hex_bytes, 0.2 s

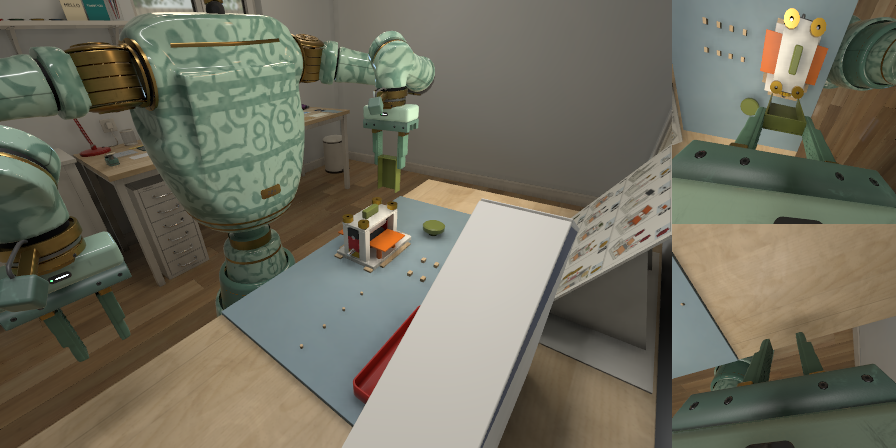R -307 291 270, 0 100 0, -73 0 -69, 34. L 107 235 703, 0 100 -1, -76 1 65, 49. Base. Camera 450, -3 49 87, 100 7 0

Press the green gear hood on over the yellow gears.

800800800800800800B177967FF8907FF811827A48800800800
